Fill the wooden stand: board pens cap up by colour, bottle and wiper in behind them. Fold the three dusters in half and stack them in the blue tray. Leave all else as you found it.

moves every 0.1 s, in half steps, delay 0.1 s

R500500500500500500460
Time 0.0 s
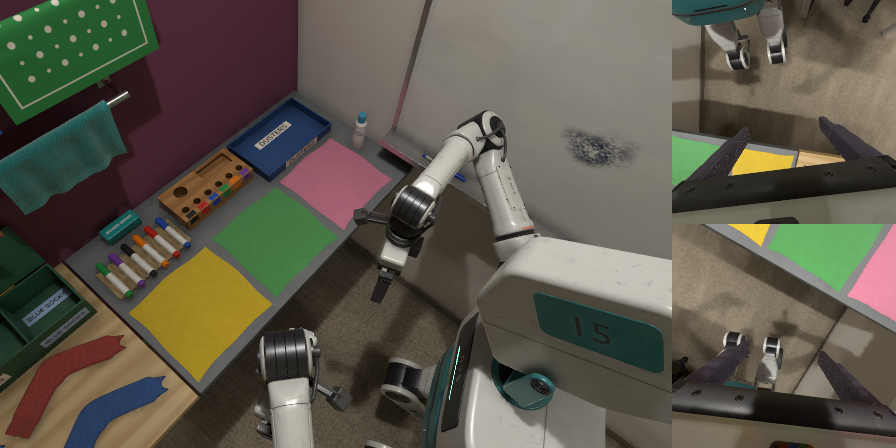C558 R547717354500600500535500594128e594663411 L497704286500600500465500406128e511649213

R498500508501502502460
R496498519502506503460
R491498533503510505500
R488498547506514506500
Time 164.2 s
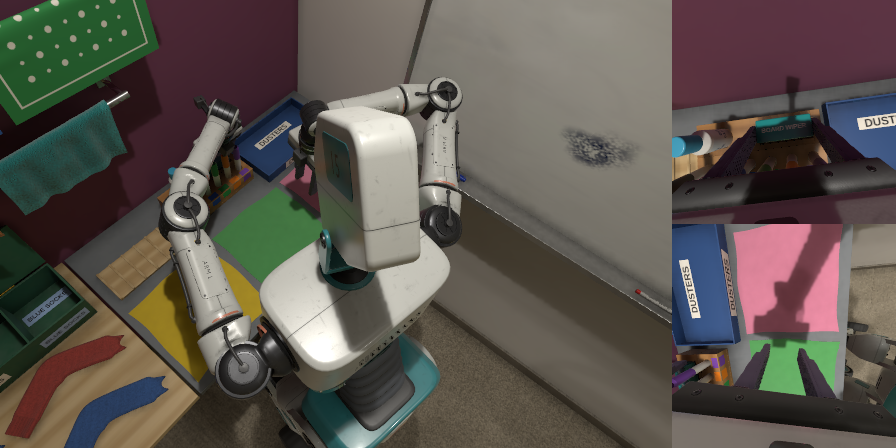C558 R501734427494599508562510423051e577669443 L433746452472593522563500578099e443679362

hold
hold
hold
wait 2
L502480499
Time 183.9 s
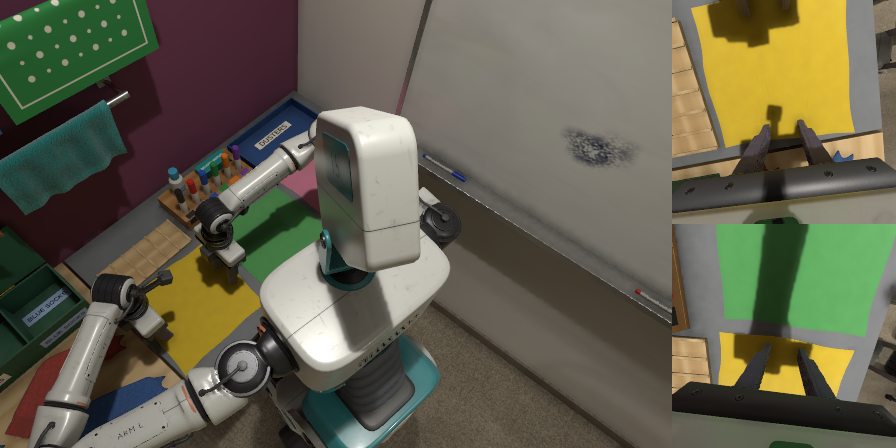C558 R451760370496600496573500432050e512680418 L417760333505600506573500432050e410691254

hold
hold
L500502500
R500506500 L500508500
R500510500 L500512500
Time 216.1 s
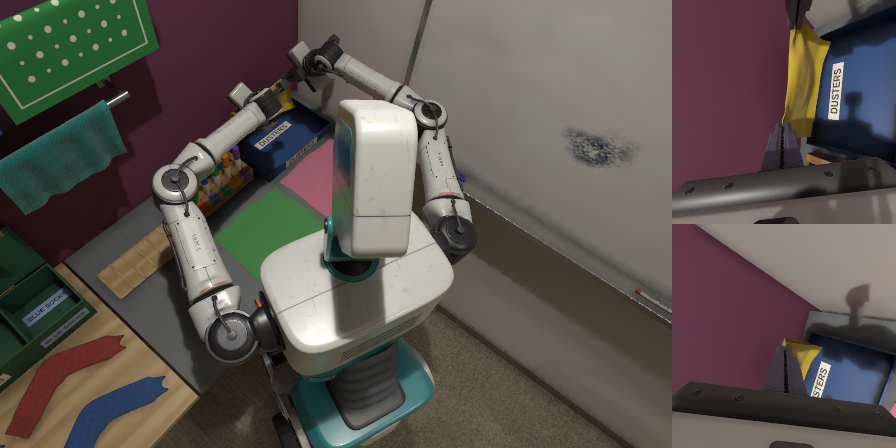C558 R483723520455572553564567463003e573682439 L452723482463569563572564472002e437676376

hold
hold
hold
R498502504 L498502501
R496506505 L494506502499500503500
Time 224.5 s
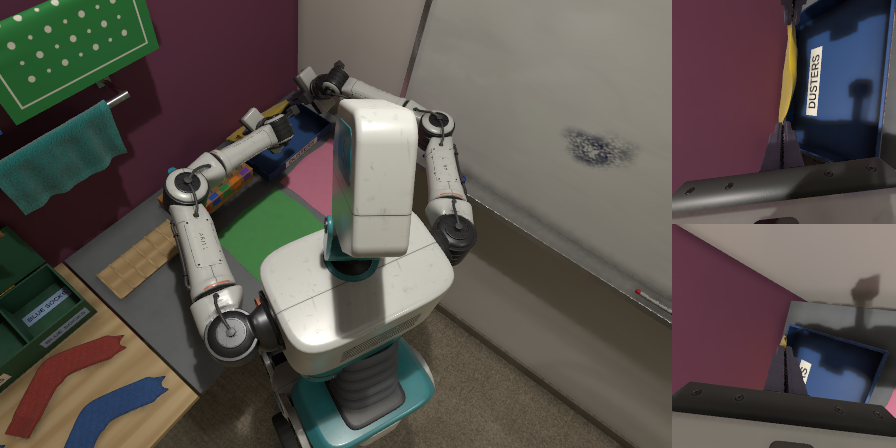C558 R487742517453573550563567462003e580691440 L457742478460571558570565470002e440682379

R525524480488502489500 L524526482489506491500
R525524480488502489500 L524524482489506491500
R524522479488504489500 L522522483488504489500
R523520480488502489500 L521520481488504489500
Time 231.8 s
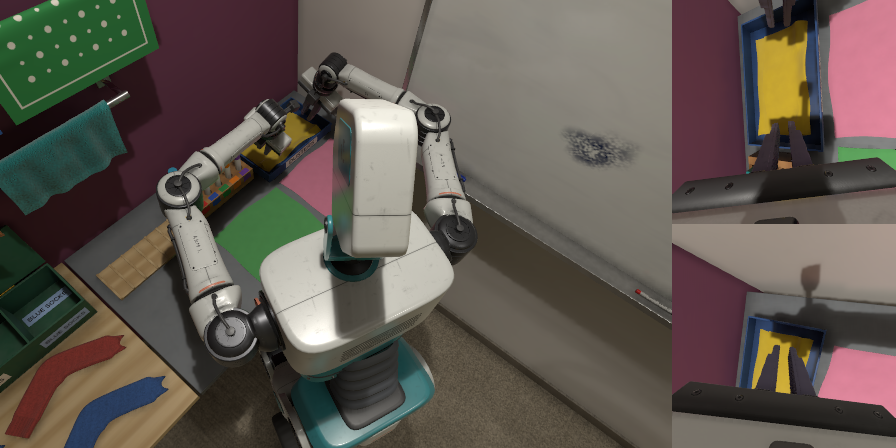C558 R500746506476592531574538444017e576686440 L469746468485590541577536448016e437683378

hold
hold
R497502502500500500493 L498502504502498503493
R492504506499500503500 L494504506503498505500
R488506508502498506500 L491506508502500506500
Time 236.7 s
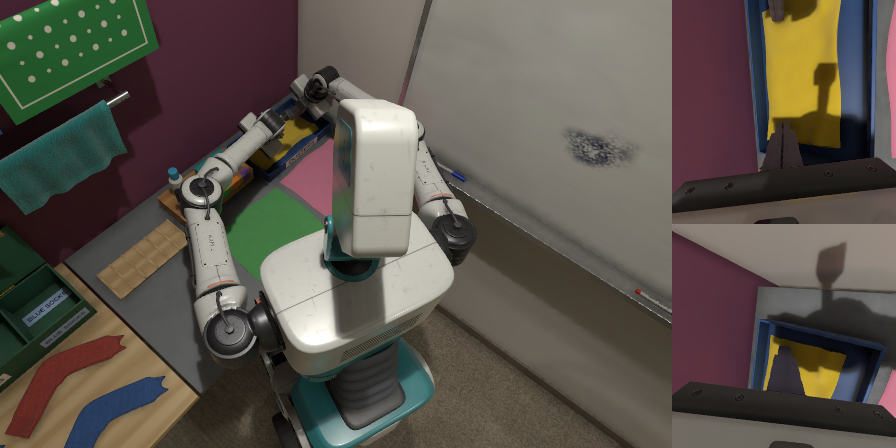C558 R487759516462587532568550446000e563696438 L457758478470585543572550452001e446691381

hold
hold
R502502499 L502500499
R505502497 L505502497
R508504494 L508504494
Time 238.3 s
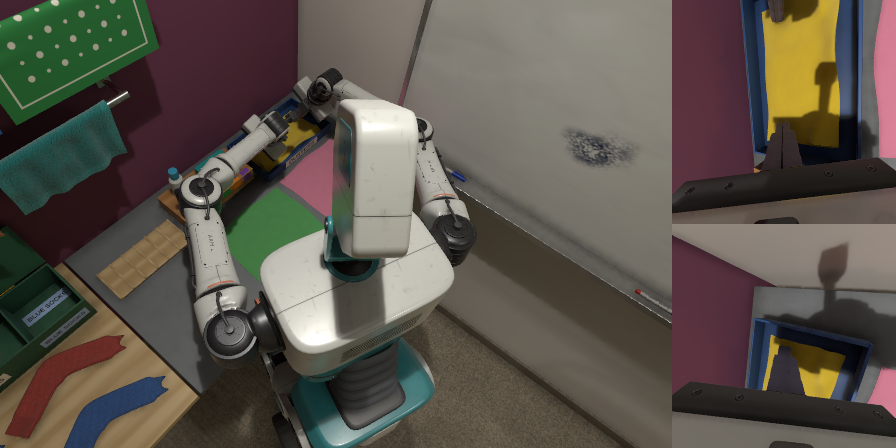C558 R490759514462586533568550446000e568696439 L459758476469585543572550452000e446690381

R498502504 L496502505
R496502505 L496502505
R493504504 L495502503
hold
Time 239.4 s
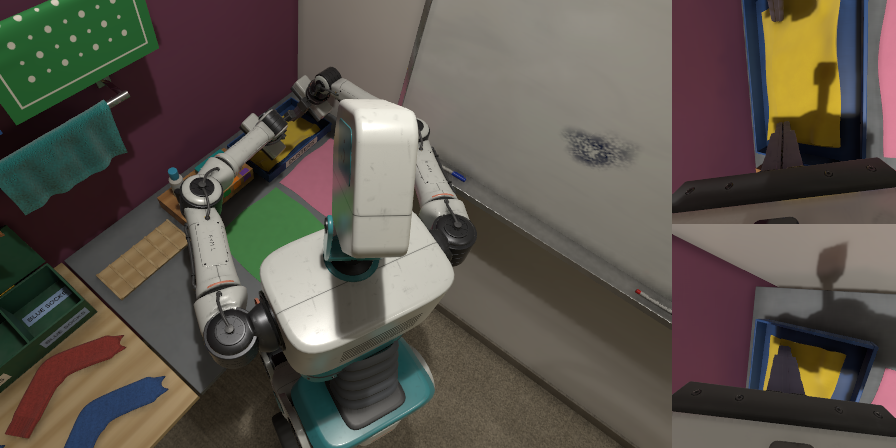C558 R489759515462587533568550446000e566696439 L458758477470585542572549452001e446690381

R495500503 L496500505
R495500503 L496500505
R495500503 L495500503
hold
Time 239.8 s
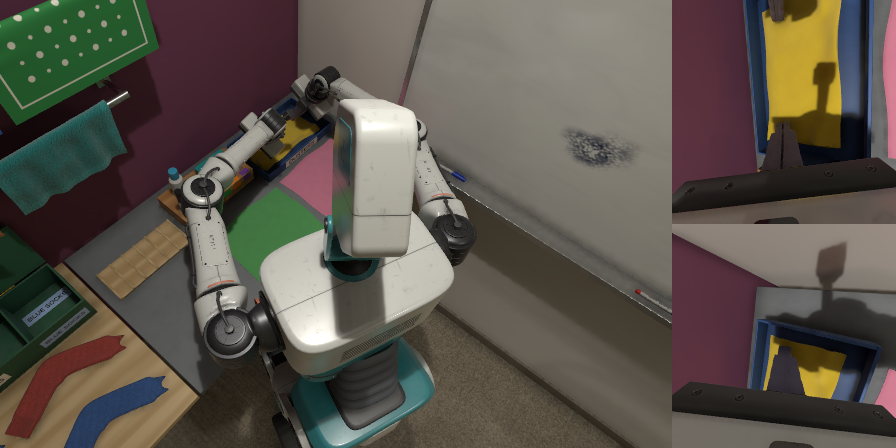C558 R488759516462587533568550446000e564696438 L458758478470585542572549452001e446691382

hold
hold
L500498500
R500498500
R498498501 L498498501
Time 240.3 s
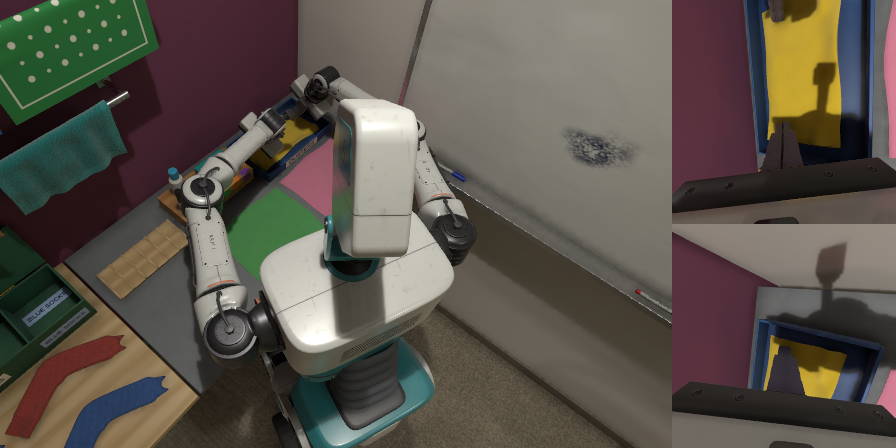C558 R488759516462587532568550446000e564696438 L457758478470585542572549452001e446690382

R498500504 L497500502
R495500503 L498500504
R497500502 L498500504
hold
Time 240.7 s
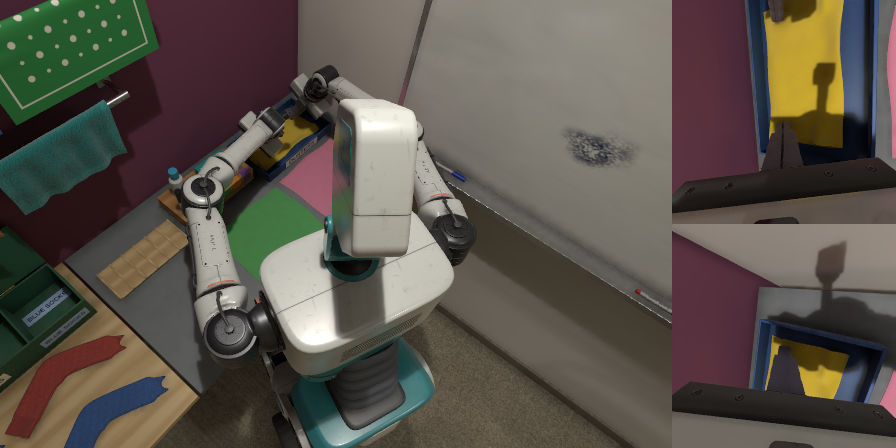C558 R487758516462587532568550446000e562696438 L457758478470585542572549452001e447691382

hold
hold
R503494498500500500522 L502498496500500500521
R508488497499500498500 L506494494499500498500
R511484495499500496500 L509486492498502497500
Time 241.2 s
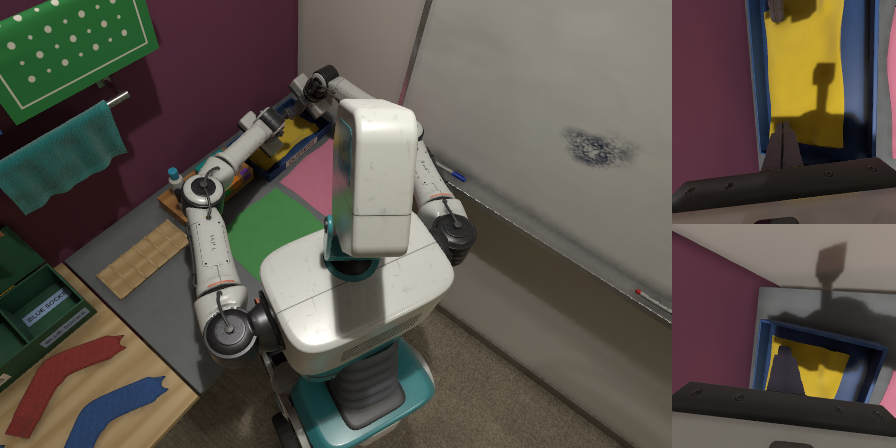C558 R487758516462587532568550446000e563696438 L457758478470585542572549452001e446690382

R513480491498500494500 L511480488497502495500
R517476486497502492500 L514478485496502493500
R519476482496502491500 L519476485496502491500
R522480483495500489500 L520480484494502492500
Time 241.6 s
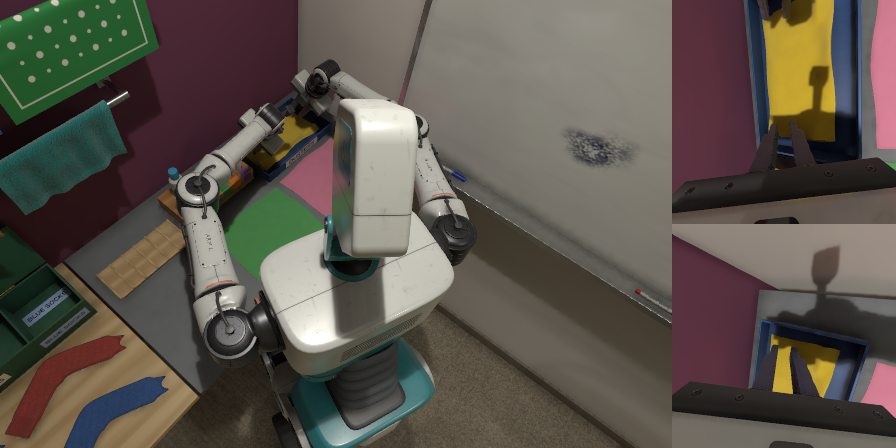C558 R490754514466589532570546445022e565693439 L459754476474587541573546450022e444688381

R522486483494500487500 L522486483490502490500
R521494481491500487500 L522494483489502488500
R521496481490500485500 L521498481491502487500
R524498482490502485500 L521500481490504485500
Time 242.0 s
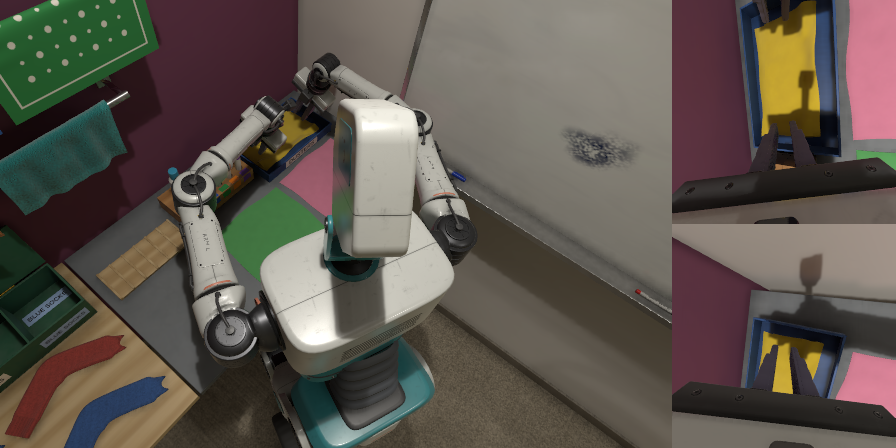C558 R495750510475593527573537443022e565689439 L464750472481591536576537446022e443686380

R521500481488502486500 L524500482487504485500
R521500481488502486500 L524500482488502486500
R522500483489500483500 L524500482488502486500
R522502483490500485500 L520502484489504488500
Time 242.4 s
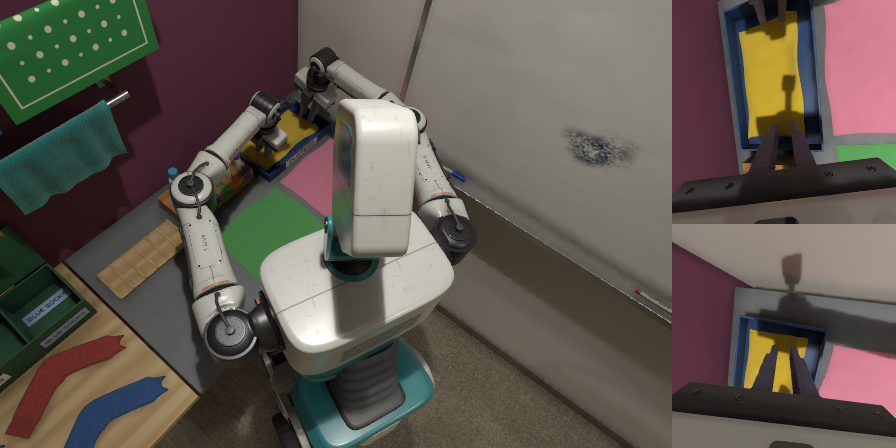C558 R500750506485597520576524439022e561687438 L469750468492596528578523442022e443687380

R519508485491502487500 L517508486490504490500
R515516490493502490500 L512516489492502491500
R507522493496500493500 L508522494496500493500
R505522497497500495500 L505522497497500495500
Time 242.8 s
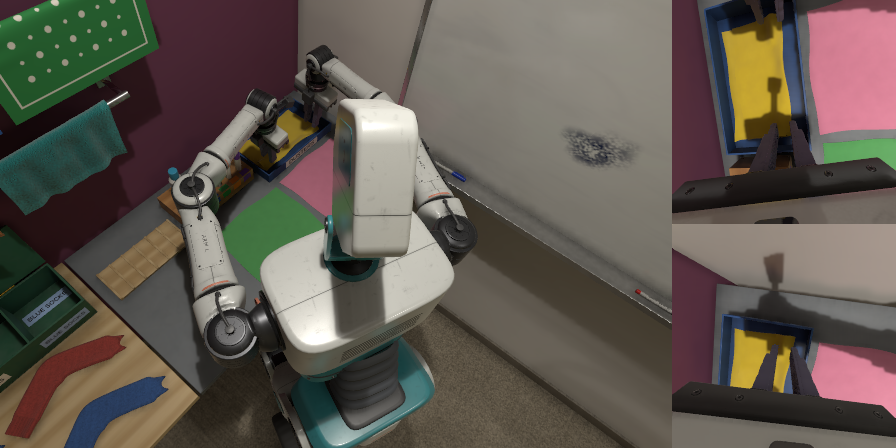C558 R504751503494599514577513438022e555687436 L473751465500598522578513439022e444688381

R502520499 L502520499
R502516499499500498500 L500516500
R502512499 L500512500499500498500
hold
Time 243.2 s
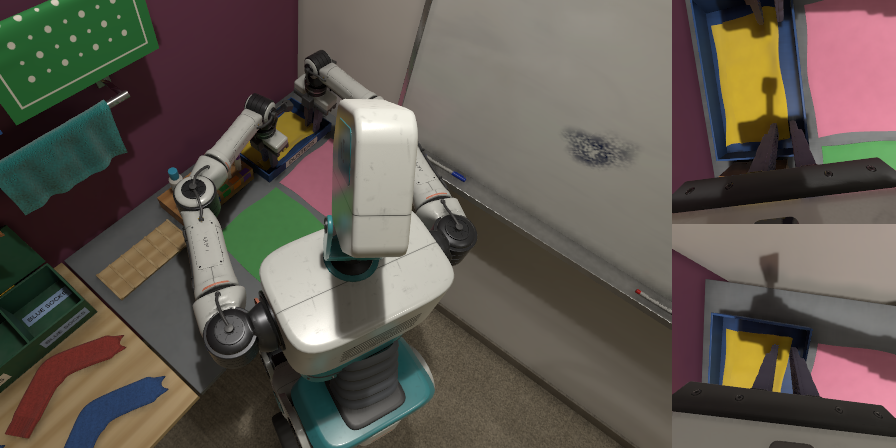C558 R505756502497599511578509438022e553689435 L474756464503598520578510439022e444691381

R500502500
hold
hold
L500502500
R500508500 L500508500
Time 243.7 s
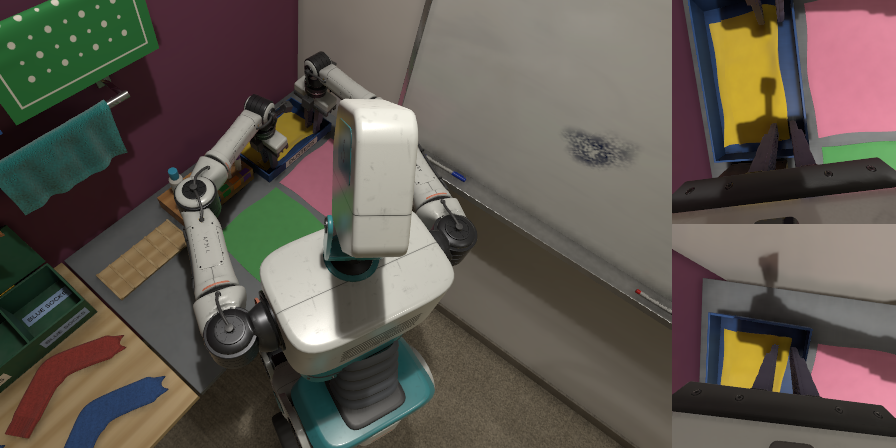C558 R505757502497599511578509438022e553690435 L474757464504598519578509439022e444691381

R500514500 L500514500
R500518500 L500514500
R500514500 L500508500
hold
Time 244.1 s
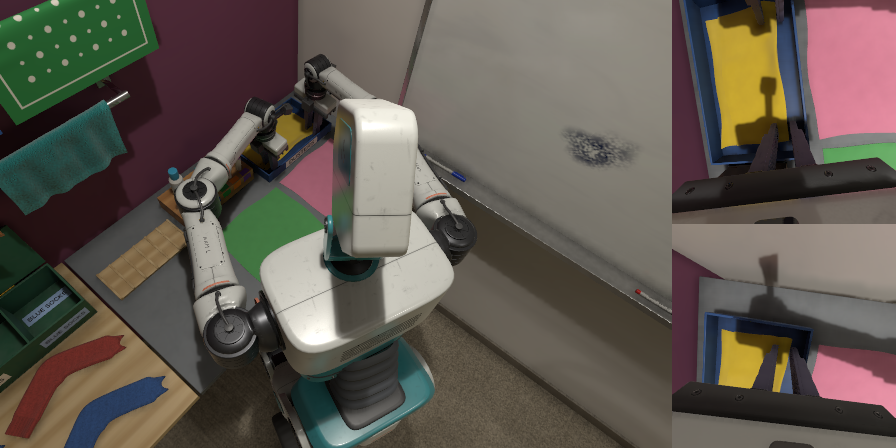C558 R505759502497599511578509438022e553691435 L474759464504598519578509438022e444692381

R500500500
L500502500
R500502500
L500504500
R501504502
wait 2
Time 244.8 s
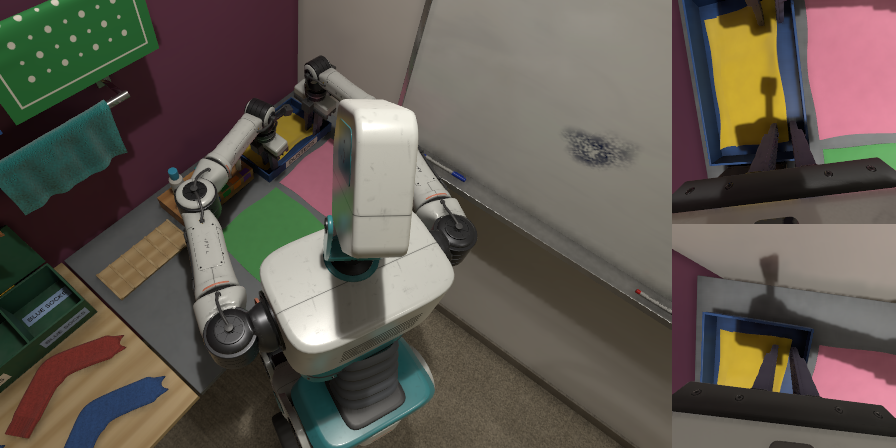C558 R505760502497599511578509438022e553691435 L474760464504598519578509439022e444693381

R500504500499500498493 L500504500500500500493
hold
hold
hold
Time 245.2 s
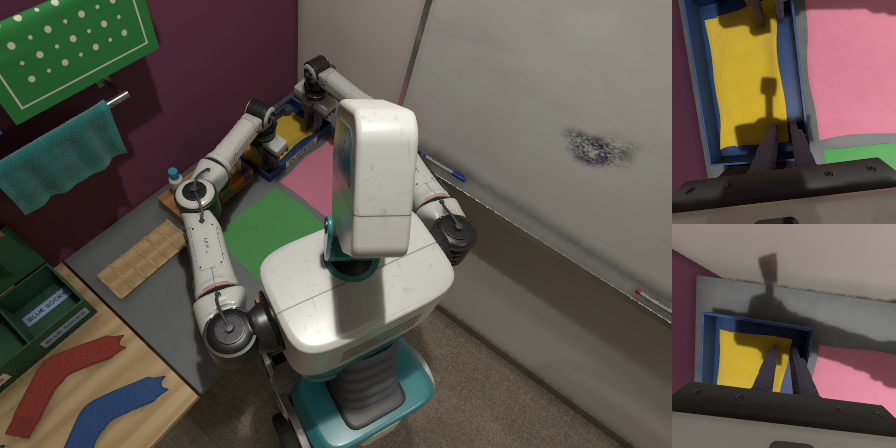C558 R505760502498599511578508437022e551692435 L474760464504598519578509439022e444693381

L500504500500500500494
R501504502500500500494
L500506500500500500497
R498504501500500500497
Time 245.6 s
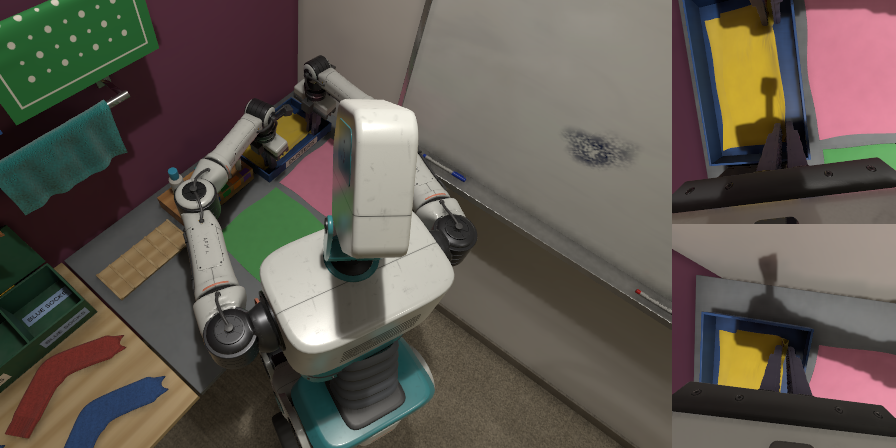C558 R505760502498599511578508438010e551692435 L474760464504598520578509439009e444693381

L500506500498500501497
R500504500500500500497
hold
hold
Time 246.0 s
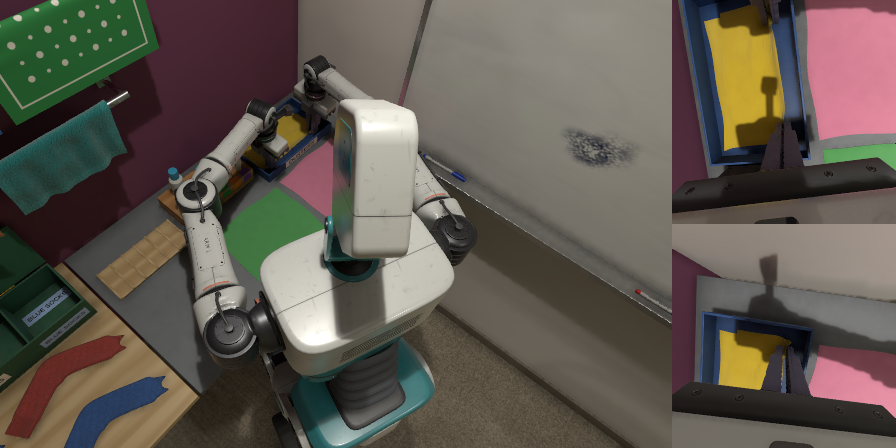C558 R505760502498599511578509438007e552692435 L474760464503598519578509438002e444693381

hold
R501506502500500500497
hold
hold
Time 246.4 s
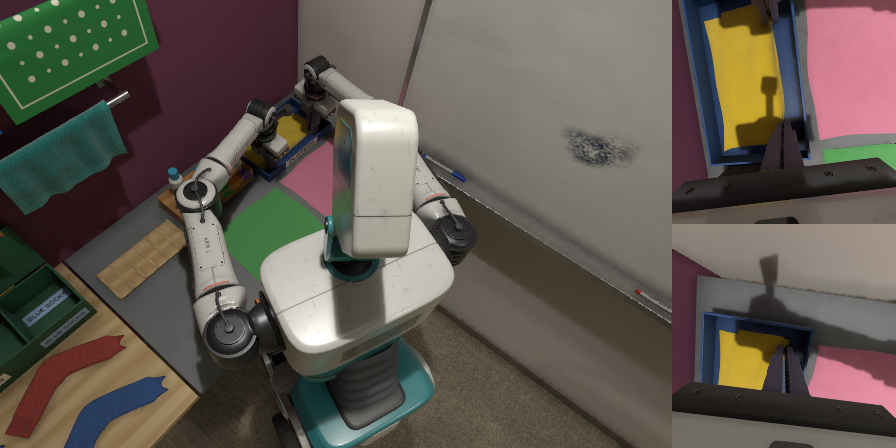C558 R505760502498599511578509438006e552692435 L474760464503598519578509438002e444693381

hold
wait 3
R499500503501500502500 L498502501500500500500
R498492504502500503500 L497496502504500502500
R498484504504500507500 L495488503506498506500
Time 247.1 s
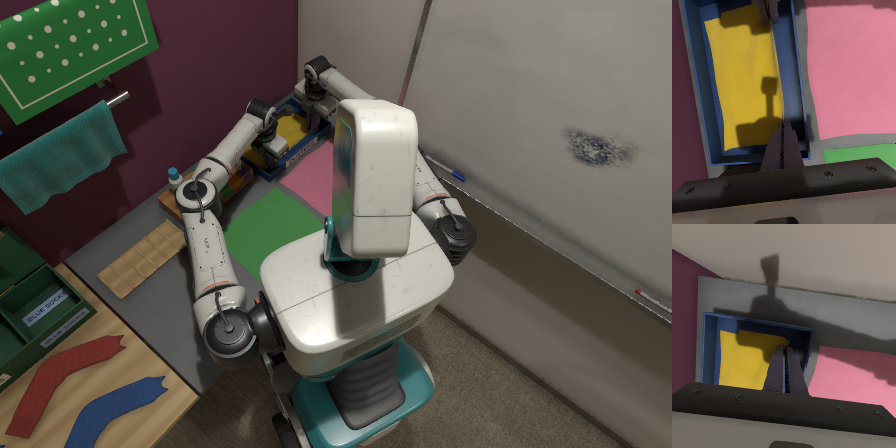C558 R505760502497599512578510438003e553691436 L474760464503598520578510438002e444693381

R498478504508500509497 L494480502507498507500
R494472506510500510500 L493472504508498509500
R492468506510500510500 L492468506510498510500
R488468508511498512500 L488468508512498511500
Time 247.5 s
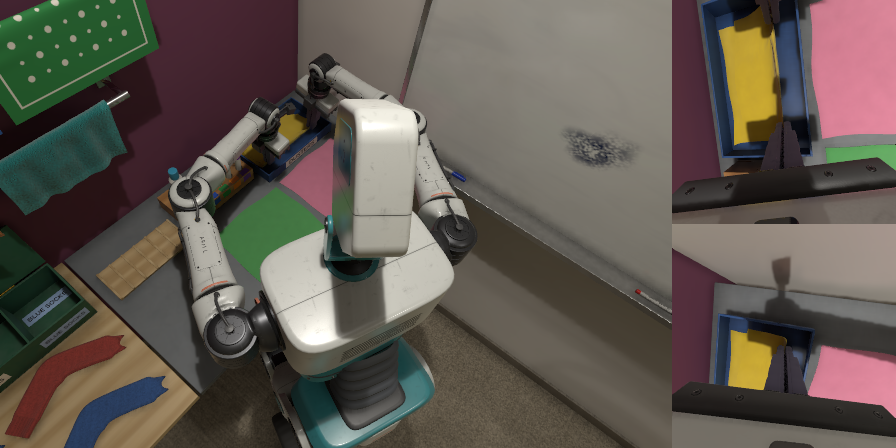C558 R503755503490598518577519439003e562689438 L472755465497596526578519441002e442690380

R488470511511498512500 L486470512512496511500
R485470513512500511500 L485472513512496511500
R484472516512500511500 L485472513512496511500
R483474514512498511500 L483474514512496511500
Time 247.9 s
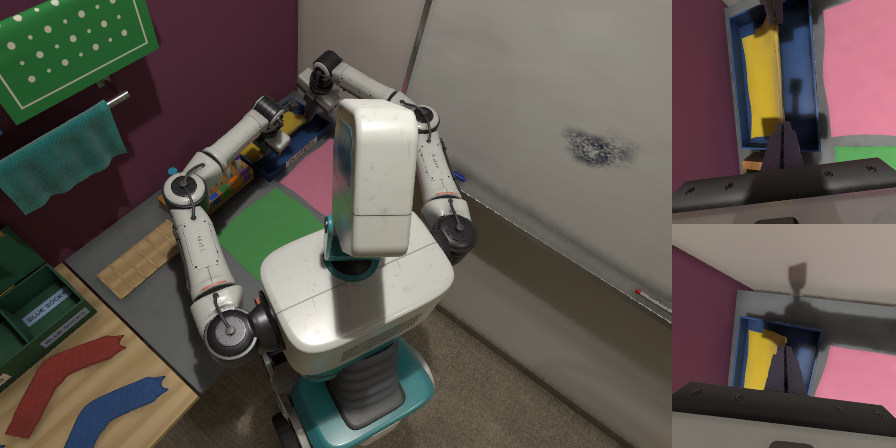C558 R501749505483595525575529441002e569686439 L470749467489593534578529444002e440685379

R481476515513498513500 L480474516512498511500
R478476517513498513500 L478478517512498511500
R479478519512498511500 L478478517511496509500
R477480520512498511500 L476480518512496511500
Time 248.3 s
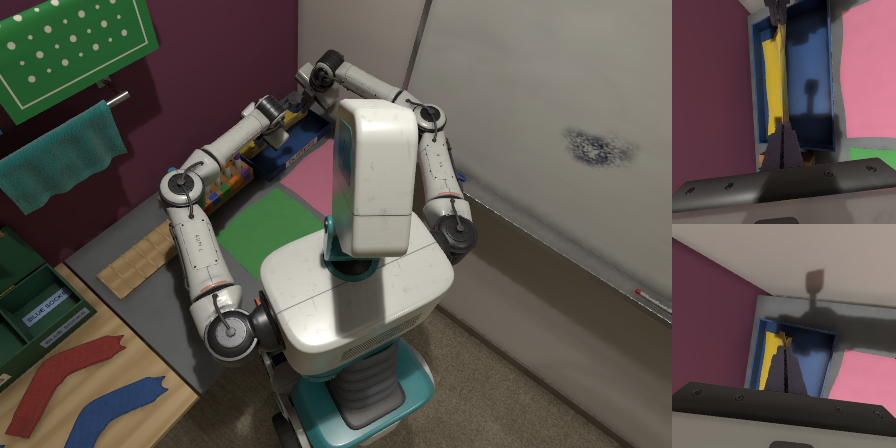C558 R497743509474590534573541446002e573686439 L465743471481589543576541449002e439682378

R476482521511498512500 L475482520512496511500
R476486521510498510500 L475486520510496510500
R476488521511498509500 L475488520510496510500
R477490520510500510500 L477490520508496509500
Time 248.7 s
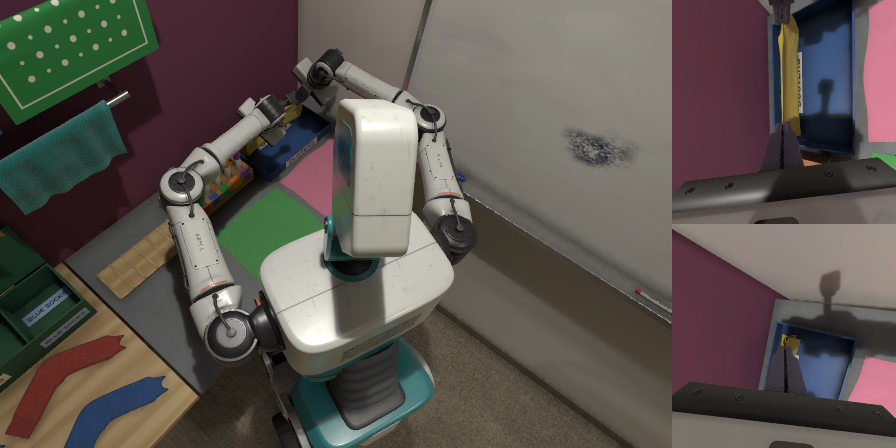C558 R491739514465584541570552451002e573686439 L459739476472582550574551456002e439681378

R478494517508500509500 L478492517507496507500
R481498515506498506500 L481494515507498507500
R485498513503498505500 L485496513506498506500
R490498510503500505500 L488498508505498504500
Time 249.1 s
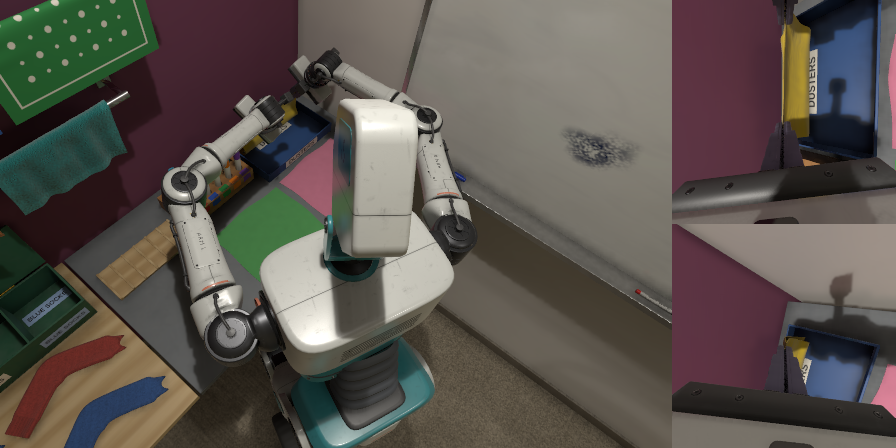C558 R486737518460580545567559455002e571687439 L455737479467578554572558461002e440680378

R493498507 L493500504
L497500502
L498500501
R500500500501500502500
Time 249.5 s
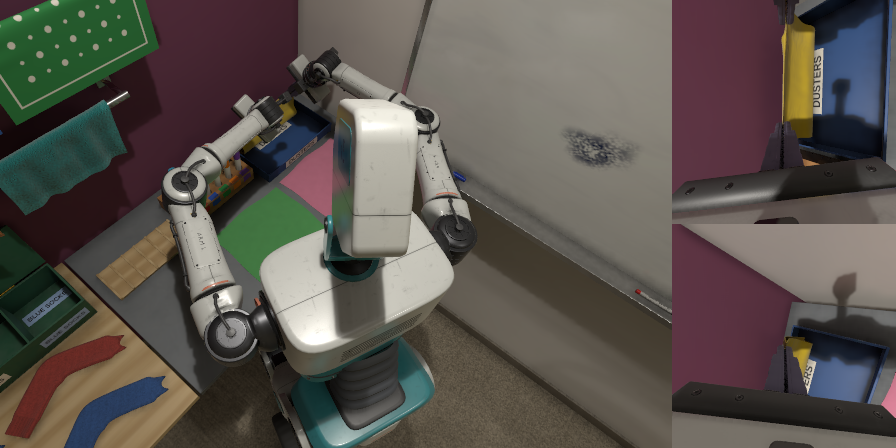C558 R485737519459579546566560455002e570688439 L454737480466576555571559462002e440681378

hold
hold
hold
hold
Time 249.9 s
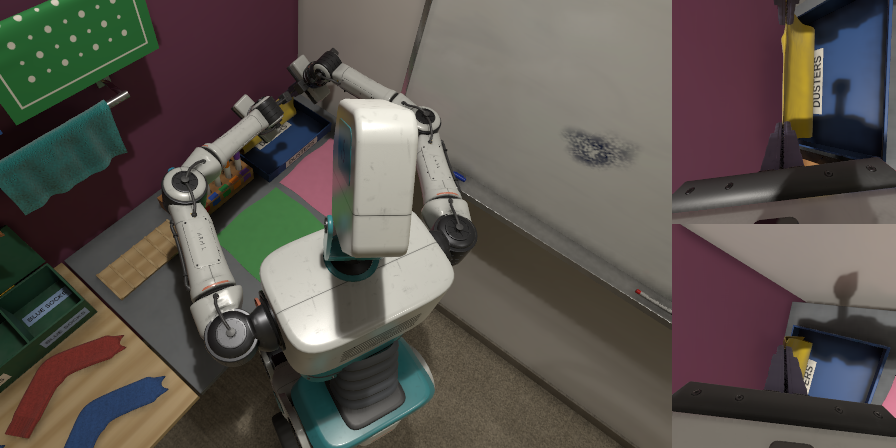C558 R485737519458578546566561456002e571688439 L454737481466576555571559462002e440681378

hold
hold
hold
hold
R499494503503500501500 L497494502501500502500
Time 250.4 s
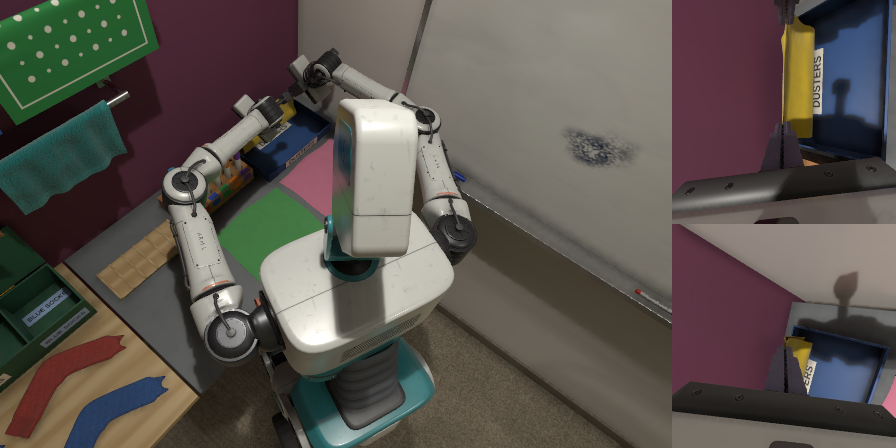C558 R485737519458578546566561456002e571688439 L454737481466576555571559462002e440681378

R498488504 L495488503502498503500
R496484505504498502500 L495484503503498505500
R493484504503498505500 L492484503504498507500
R493486504503500505500 L495486503
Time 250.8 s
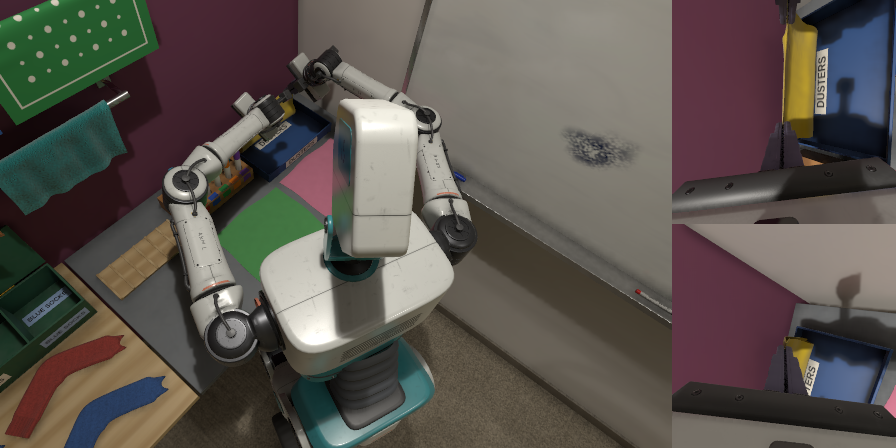C558 R484735519457577548565563458002e571687439 L453735481463574556570562464002e440680378

R495490503502500503500 L495490503502498503500
hold
hold
R501500502
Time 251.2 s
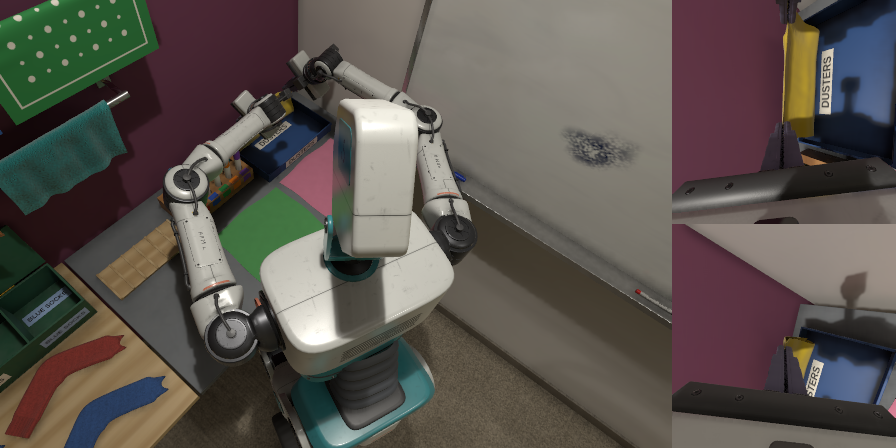C558 R483733520455575548564565458002e571687439 L452733482461573557569564465002e441679378

hold
R500500500
hold
L499500498
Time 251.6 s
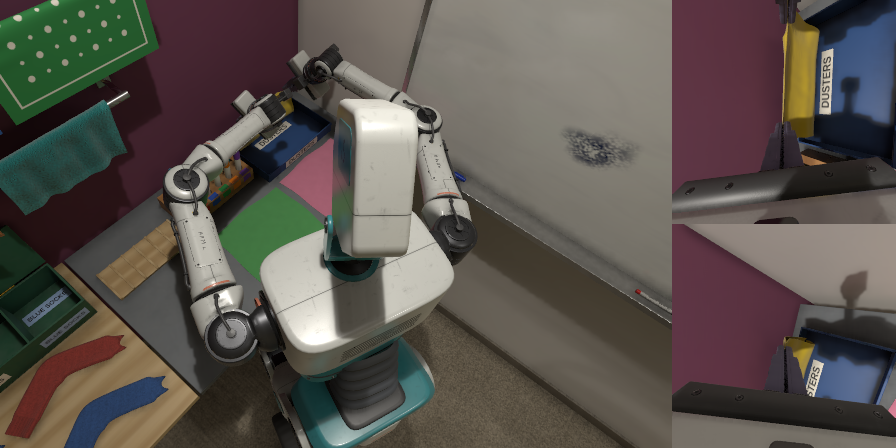C558 R483733520455575548564565458002e571687439 L452733482461573557569564465002e441679378

L498500497
hold
L497498499500500500500
hold
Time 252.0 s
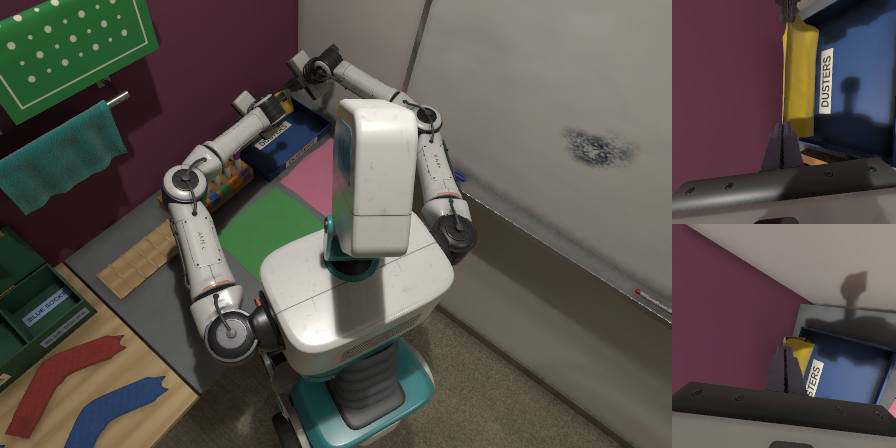C558 R483733520455575548564565458002e571687439 L452733481461573557569564465002e440679378

hold
L500500500
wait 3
R499504503 L500504500
R499508503501500502500 L498508501
R498512501 L497514502
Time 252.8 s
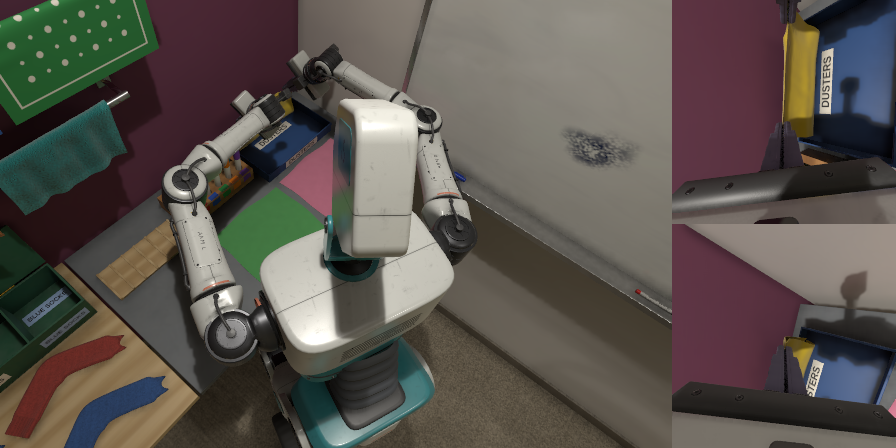C558 R483733520455575548564565458002e571687439 L452733482462573557569563465002e440679378

R499514503502502499500 L500516500499500498500
R505516497499502496500 L507516496498500497500
R512516489497500495500 L512514489497500495500
R518514488494500494500 L517514486494502494500
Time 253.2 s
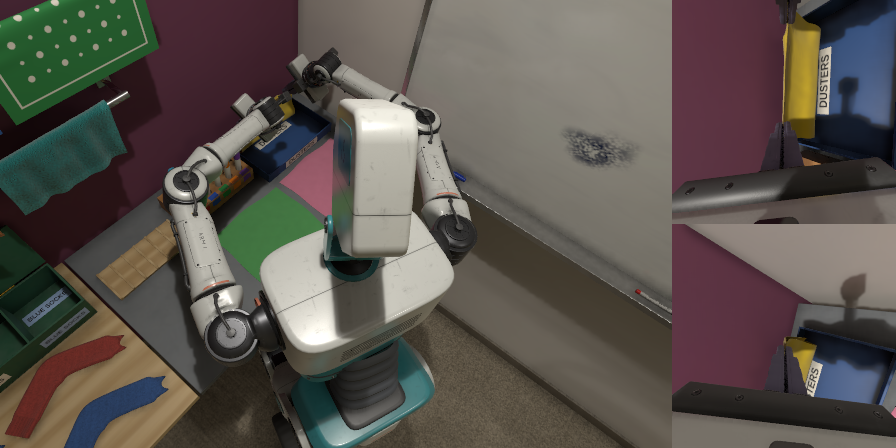C558 R483736520456576549564564458002e571688439 L452736482463574556570562465002e440680379

R519514485493502493500 L519512485493502493500
R519514485493502493500 L518514483493502493500
R519514485493502493500 L518514483493502493500
R519516485492500491500 L519516485493502493500
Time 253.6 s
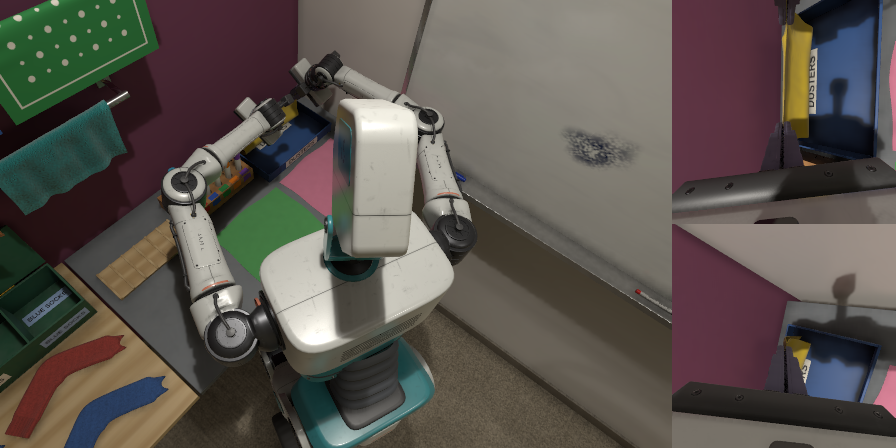C558 R487739517460580545567559454002e573688440 L456739478467578553572557461002e439681378

R520516487492500491500 L517516486493502493500
R517516486493502493500 L517518486493504493500
R517518486493502493500 L517520486490504492500
R515520487493502493500 L515520487491502494500
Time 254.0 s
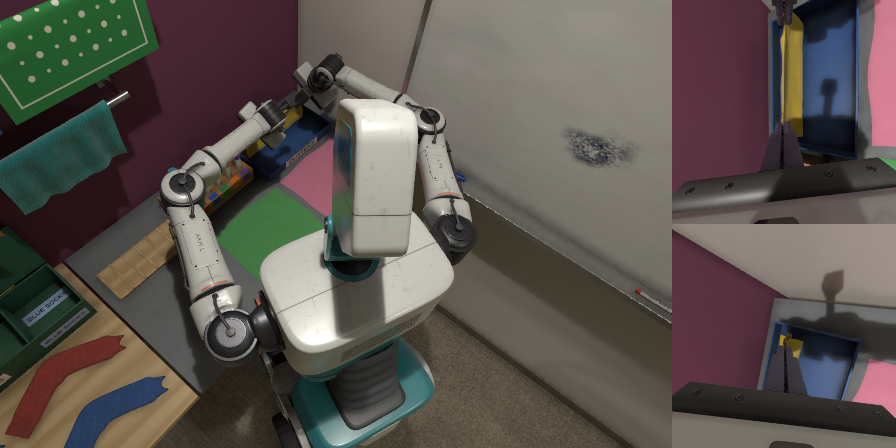C558 R491742514465584541569553451002e574688440 L460742476472582550574552457002e439682378

R517522489493500493500 L515520487493502493500
R514522488493500493500 L515520487493502493500
R514522488493502493500 L514522488493502493500
R512524489493502493500 L512524489494502494500
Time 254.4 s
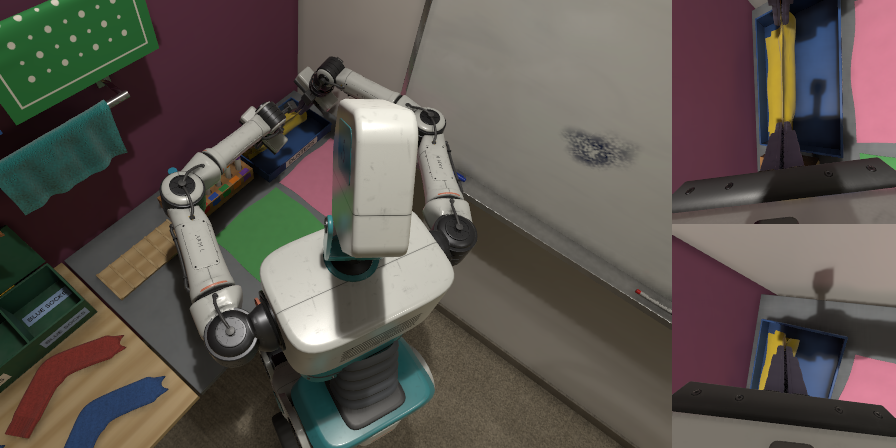C558 R495747511470588536572546448002e574689440 L464747472478587545576544452002e439684378

R513524491493500493500 L510522490494502494500
R510522493493500493500 L510520493492502496500
R508520494494502494500 L508520494492502496500
R507516496495502496500 L506518494494502494500
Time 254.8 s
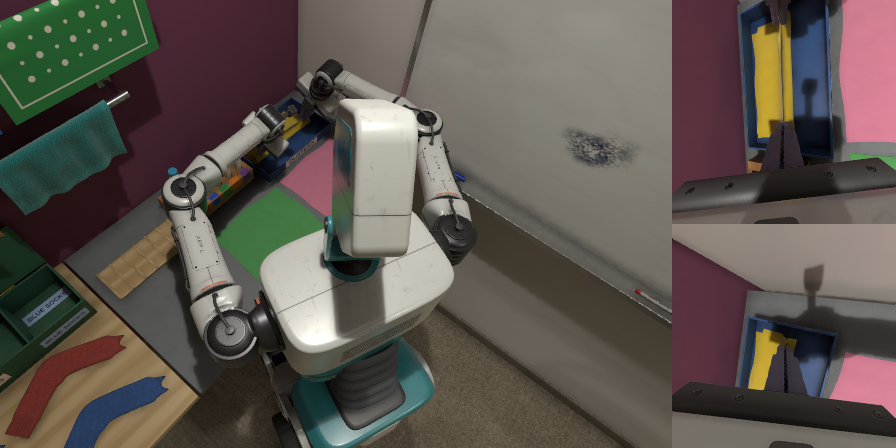C558 R497752509475592531574539445002e572690440 L466752470483590540577538449002e439687379

R503514498495500496500 L504514495
R503510498 L503510498496500498500
R503508498499500498500 L502508499
hold
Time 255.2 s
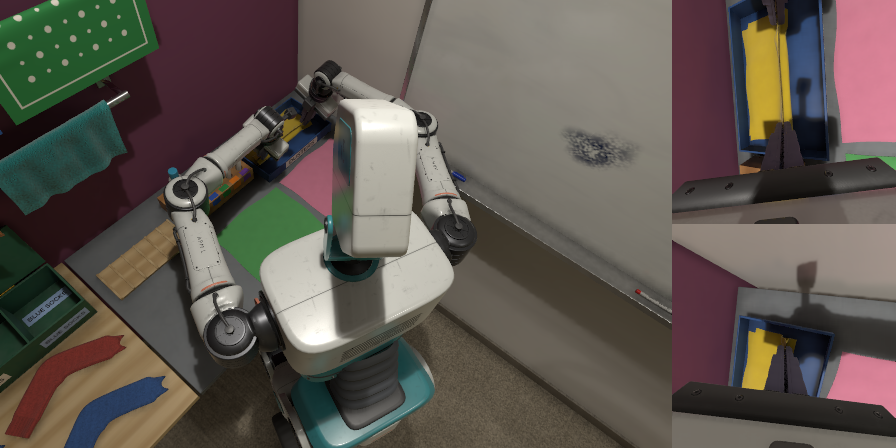C558 R498756508477593528574535443002e570691439 L467756469485592537578534447002e440689379

hold
hold
R500500500499500498514 L500500500500500500514
hold
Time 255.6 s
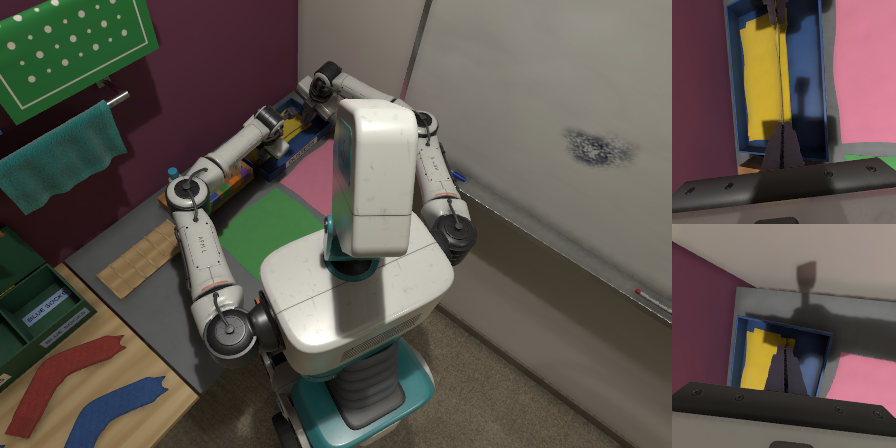C558 R498756508478593528574535443002e570691439 L467756469486592537578534447002e440689379

hold
hold
hold
hold
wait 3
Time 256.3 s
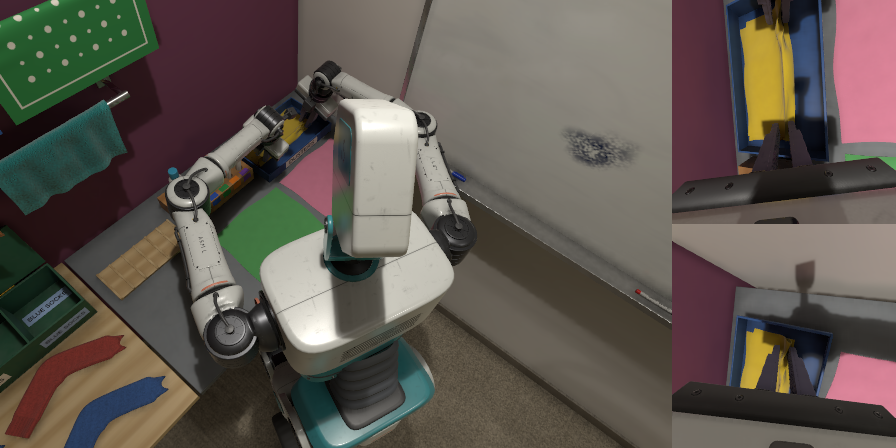C558 R498756508478594527575534443016e569691439 L467756469486592537578534447016e440689379

hold
R503500498498500501500 L503500498499502498500
R507500496497502499500 L508500494
R510498490 L510498490498502497500
R512496489498500497500 L511496488497500495500
R515494490495500496500 L513494487497500495500
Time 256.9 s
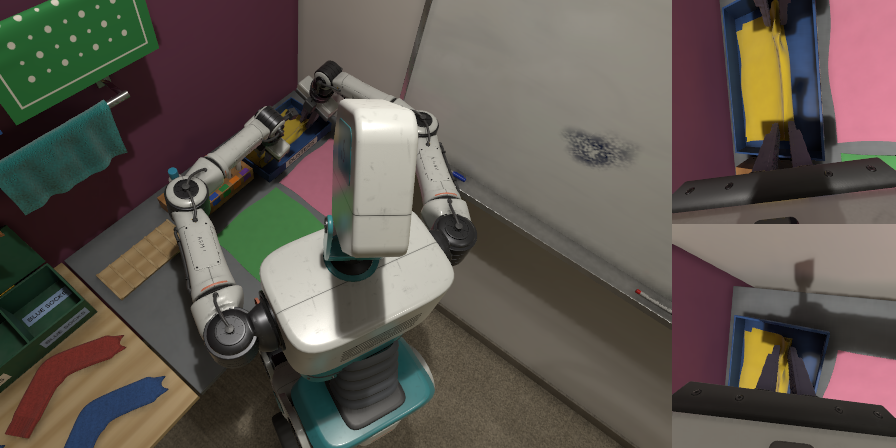C558 R500756506478594526574533442016e571691439 L469756468487592536577532445016e440689379

R514490488495500496500 L514490488495502496500
R512482489498500497500 L510482490
R509478492498500497500 L510478493498500497500
R507476496496500498500 L506476494
